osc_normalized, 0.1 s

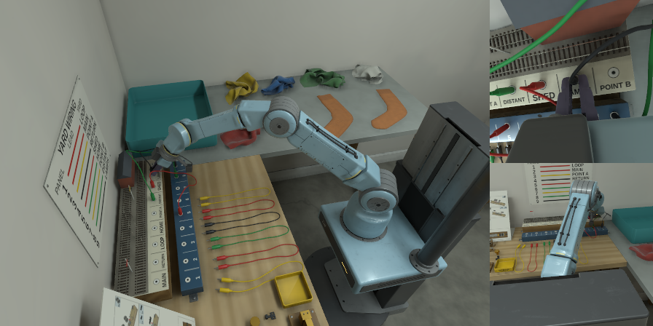R 774 -255 84, 64 1 -77, 3 -100 0, 10. Base. Camera 620 565 865, -15 -71 -69, -98 20 0

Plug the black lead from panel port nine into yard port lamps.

[0.000, 0.000, -0.007, 0.000, 0.000, 0.000, 0.99, 0.000, 0.000, 0.000]
